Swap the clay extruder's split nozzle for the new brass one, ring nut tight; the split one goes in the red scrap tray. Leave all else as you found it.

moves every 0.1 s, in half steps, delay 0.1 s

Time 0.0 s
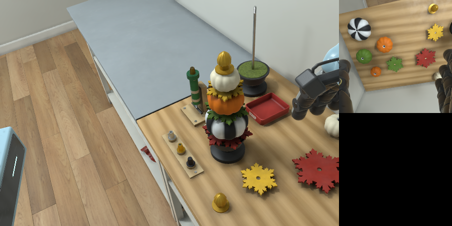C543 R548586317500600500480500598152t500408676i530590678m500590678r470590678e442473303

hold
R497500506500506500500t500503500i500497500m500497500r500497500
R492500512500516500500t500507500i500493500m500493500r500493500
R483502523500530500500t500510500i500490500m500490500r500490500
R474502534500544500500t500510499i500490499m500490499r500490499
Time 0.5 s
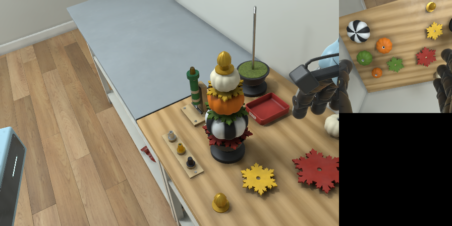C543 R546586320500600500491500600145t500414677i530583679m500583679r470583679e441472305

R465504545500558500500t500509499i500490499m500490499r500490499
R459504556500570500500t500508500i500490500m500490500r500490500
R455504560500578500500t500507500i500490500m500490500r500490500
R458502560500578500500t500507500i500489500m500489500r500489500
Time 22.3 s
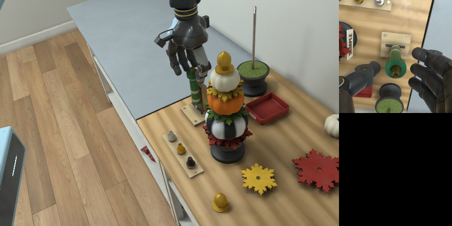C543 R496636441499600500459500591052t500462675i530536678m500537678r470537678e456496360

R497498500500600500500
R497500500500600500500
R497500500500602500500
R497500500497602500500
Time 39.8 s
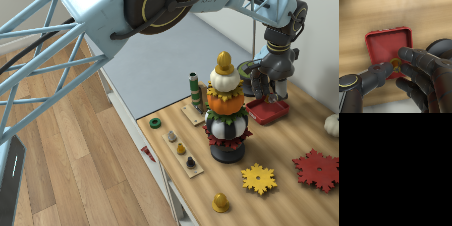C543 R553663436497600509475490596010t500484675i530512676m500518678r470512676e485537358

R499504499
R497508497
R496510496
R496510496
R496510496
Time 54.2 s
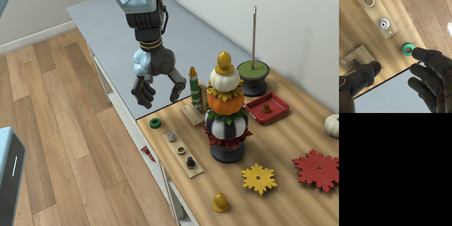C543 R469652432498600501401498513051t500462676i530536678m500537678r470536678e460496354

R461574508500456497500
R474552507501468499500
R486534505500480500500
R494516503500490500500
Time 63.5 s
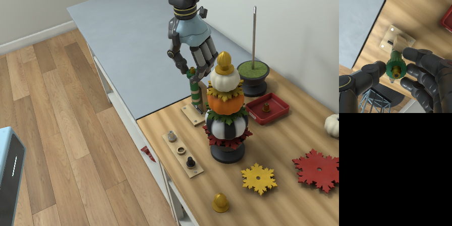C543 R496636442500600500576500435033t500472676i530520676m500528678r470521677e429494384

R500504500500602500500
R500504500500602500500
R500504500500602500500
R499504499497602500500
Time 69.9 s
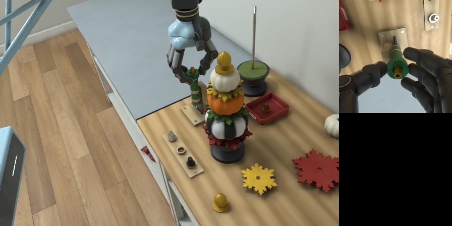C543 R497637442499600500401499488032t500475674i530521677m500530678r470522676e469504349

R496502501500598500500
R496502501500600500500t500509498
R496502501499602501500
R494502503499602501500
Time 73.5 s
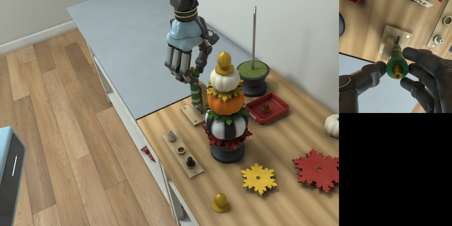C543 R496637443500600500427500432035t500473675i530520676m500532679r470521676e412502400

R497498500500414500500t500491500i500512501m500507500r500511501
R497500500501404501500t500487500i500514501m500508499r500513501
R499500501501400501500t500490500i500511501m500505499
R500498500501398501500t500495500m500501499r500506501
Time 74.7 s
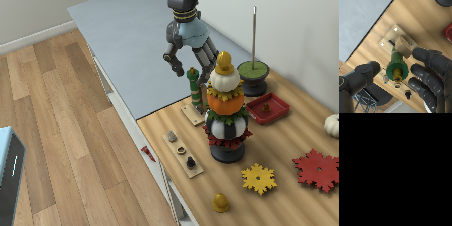C543 R496638442500600500594500466052t500461675i530536678m500537678r470536678e432494381

R502498496501396501500
R502500496501396501500
R500500497501396501500
R500500497501396501500
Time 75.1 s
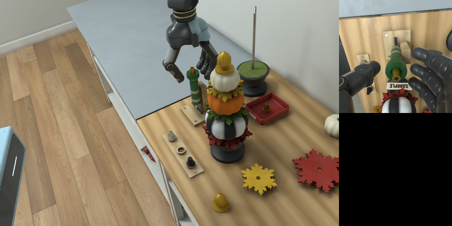C543 R496637442500600500587500549052t500461675i530536678m500537678r470536678e442493373

R501500499500396500500
R501500499500394500500
R501500499501394501500
R503498497501396501500
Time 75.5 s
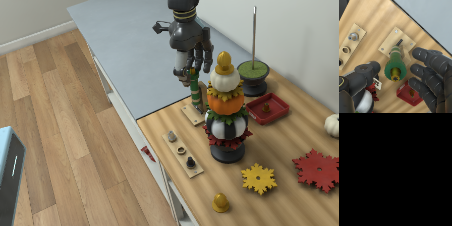C543 R496638442500600500539500592052t500461675i530536678m500537678r470536678e447494368

R503500500501398501500
R501500501500400500500
R503500500500400500500
R501498499500400500500
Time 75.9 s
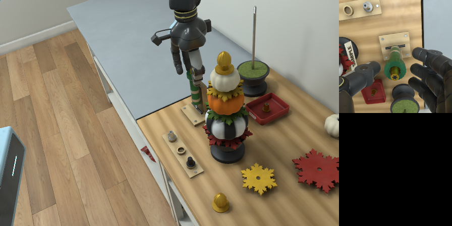C543 R496638442500600500467500594052t500461675i530536678m500537678r470536678e455497361

R501500501501400501500
R501500501501400501500
R501500501503400500500
R500500500503400500500
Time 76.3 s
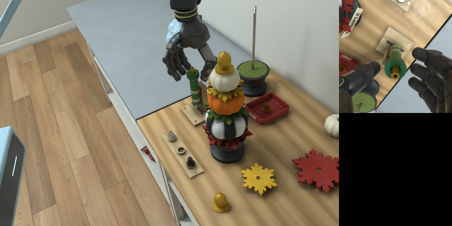C543 R497637442500600500413500549052t500461675i530536678m500537678r470536678e463500355

R500500500500400500500
R501500501500402500500
R500500503500404500500i500499500
R499498501501404501500t500503500i500495500m500496500r500496500
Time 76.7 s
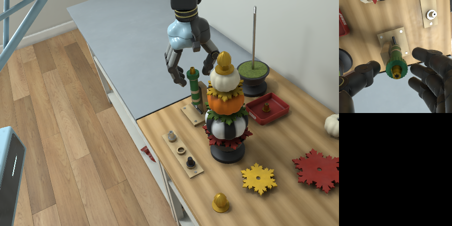C543 R497637442500600500404500471052t500461675i530536678m500537678r470536678e471506348

R499498501501404501500t500507500i500492500m500492500r500493500e535532470
R500500500501408499500t500510500i500490500m500490500r500490500
R500502500501418499500t500511500i500489500m500489500r500489500
R499500501500438500500t500510500i500494500m500501500r500495500
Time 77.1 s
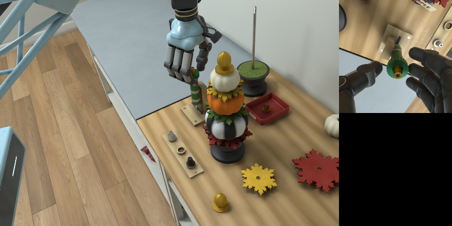C543 R497637442500600500437500422041t500466675i530529678m500531678r470530678e476511344

R503500500500468500500t500504500i500495499m500501499r500495500
R503500500500490500500t500499500i500499500m500496499r500499500
Rt500503499i500497499m500491498r500498499
Rt500507497i500496498m500490498r500497498
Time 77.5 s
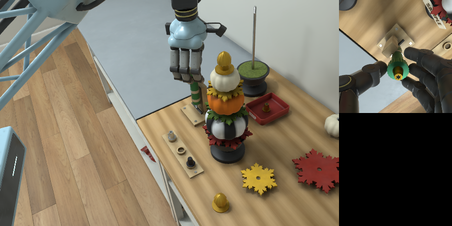C543 R497637442500600500462500408036t500473676i530522678m500532678r470523678e479514342

R500500500500512500500t500514495i500493497m500488497r500493498
R500500500500538500500t500521492i500490497m500484496r500490497
R500500500500566500500t500521492m500483496
R499498499500584500500t500521491i500493498m500482495r500494498
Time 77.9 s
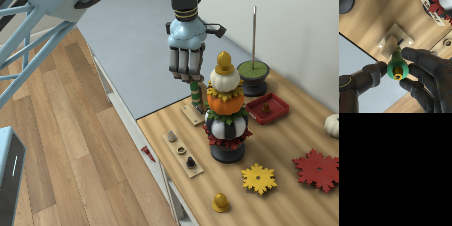C543 R497638442500600500452500412032t500475675i530516675m500531678r470517676e478513343

R497500497500594500500t500521492m500480495r500496499
R496500498500600500500m500479495e471474521
R496500498500600500500i500498500
R494500500500600500500
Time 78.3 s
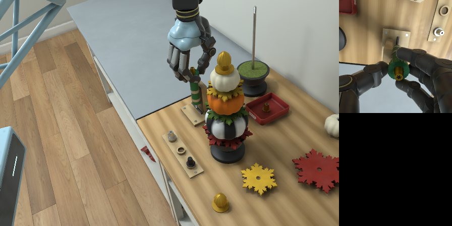C543 R497638442500600500409500459031t500477675i530509674m500531679r470511674e472507347

R494500500499598499500
R493500501499600499500
R494500503500600500500
R493500504500602500500
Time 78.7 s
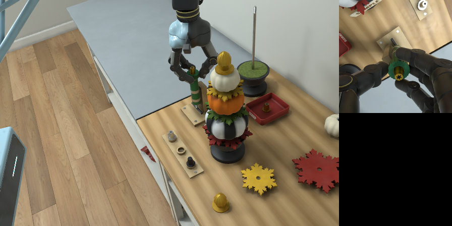C543 R497638441500600500407500536031t500477675i530508674m500531679r470510674e464501354

R493502504499602499500
R493502507499604499500
R494502508499604499500
R494502508499604499500
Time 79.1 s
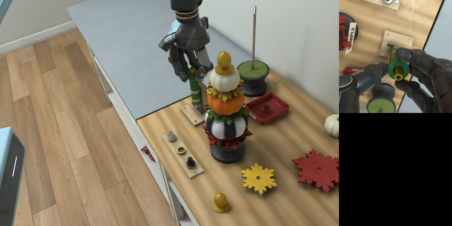C543 R497637440500600500446500584031t500476675i530508674m500531679r470510674e458498358

R494502508499602499500
R497502508500602500500
R497502508500604500500
R498502510499604499500
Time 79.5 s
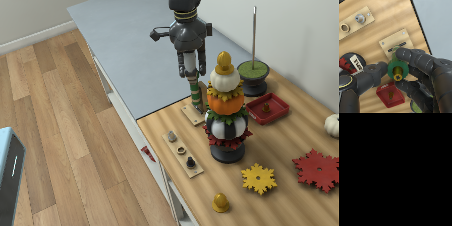C543 R496637440499600500516500599031t500476675i530508674m500530679r470510674e450495365

R498502510499604499500
R500502508499604499500
R501504507500604500500
R501504507500602500500
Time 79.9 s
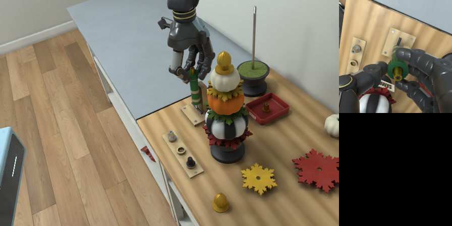C543 R495637441500600500578500562031t500476675i530508674m500530679r470510674e442493372

R501504507499602499500
R503504506497604500500
R503504506499604501500
R504504504500604500500
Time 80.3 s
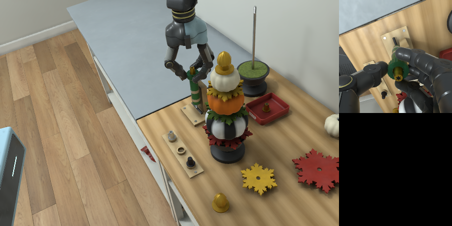C543 R495637442500600500600500494031t500476675i530508674m500531679r470510674e435493378

R503504503499602499500
R503504503499602499500
R504504502500604500500
R504504499500600500500t500521491i500499500m500476493r500498500
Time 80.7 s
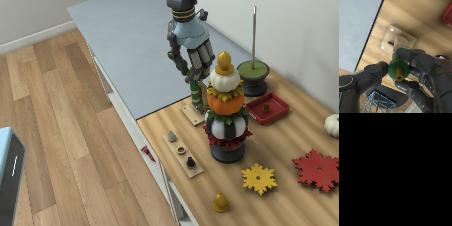C543 R495637443500600500571500429031t500477675i530508674m500532679r470510674e428495385

R503504497500590500500
R503504497500576500500
R500504497500560500500
R499504496500550500500
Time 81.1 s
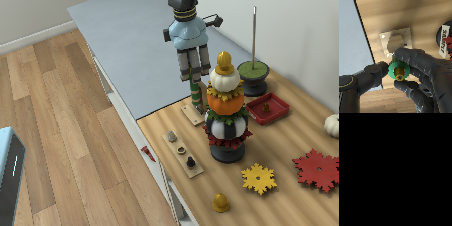C543 R496637443500600500509500400031t500477675i530507674m500532679r470509674e421497392

R499504496500544500500
R499504496501542501500
R499504496501542501500
R497504497500544500500
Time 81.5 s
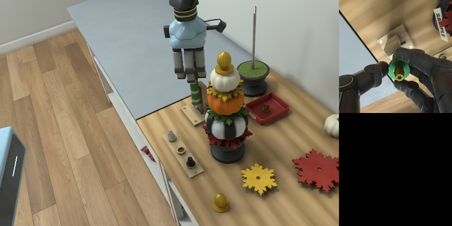C543 R497637443500600500482500402031t500477675i530507674m500532679r470508674e419498394

R497504497500544500500
R496504496500540500500
R500500500500492500500
hold
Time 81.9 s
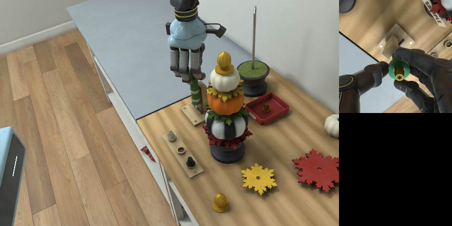C543 R497637443500600500455500411031t500477675i530507674m500532679r470508674e416500397

hold
hold
hold
R499500499500496500500t500514495i500499500m500481496
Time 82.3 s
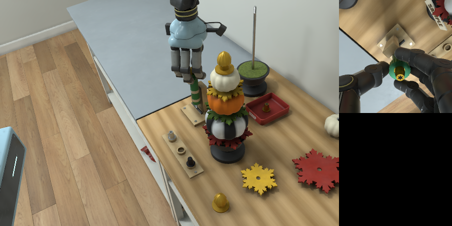C543 R497637443500600499464500407031t500478675i530507674m500533679r470508674e417500396

Rt500504499i500499500m500494499
R499500499501496499500t500499500i500501500m500501500
Rr500501500
R499500499t500499500i500502500r500502500
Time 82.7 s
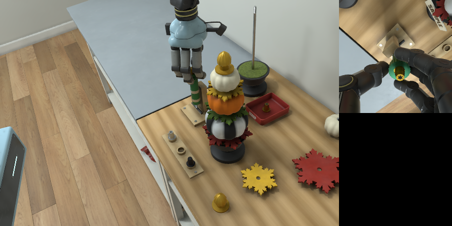C543 R497637443501600500466500406034t500476675i530507674m500534680r470508674e417499396

Ri500502500m500501500
Rt500497499i500504500m500503499r500504500
R500498500t500492500i500513502m500506499r500512502
R500488500t500487500i500521503m500507499r500520503
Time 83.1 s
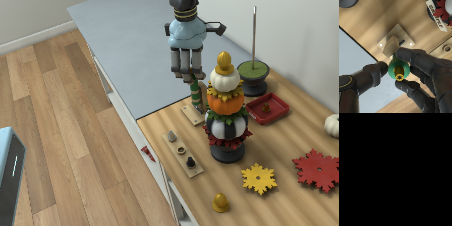C543 R497637443501600500466500406038t500474675i530510674m500536679r470512674e417499396

R500472500t500486501i500523504m500508500r500522504
R500450500t500487501i500520503m500509500r500520503
R499434496t500492500i500513501m500506499
R491418487t500496500m500502499
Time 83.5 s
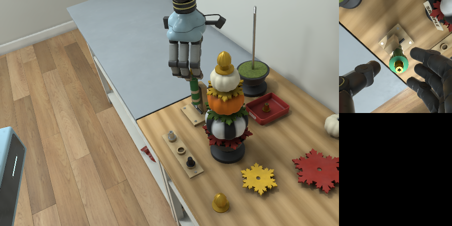C543 R497630443501600500466500406062t500460676i530535678m500546679r470536678e415497394

R481408477m500499500r500503500
R474412472i500502500m500498500
R474428472500500503500m500497500
R480452475m500497500
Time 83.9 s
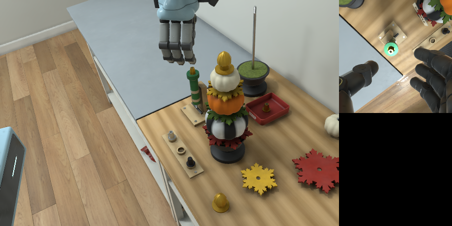C543 R493613438501600501466501406064t500458676i530540678m500546678r470540678e409487385

R487470482m500497500
R492486491m500497500
Rm500497500
hold
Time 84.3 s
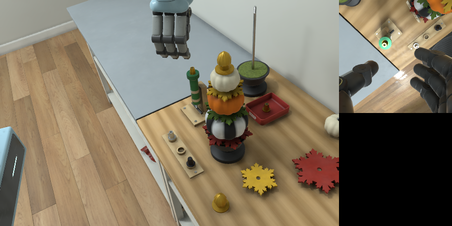C543 R490607435500600501466500406061t500458676i530540678m500542678r470540678e406482380

hold
hold
hold
hold
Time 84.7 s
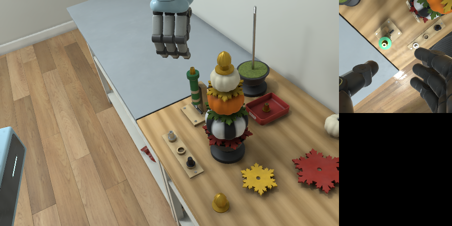C543 R490607435500600500466500406060t500458676i530540678m500541678r470540678e406482380

hold
hold
hold
hold
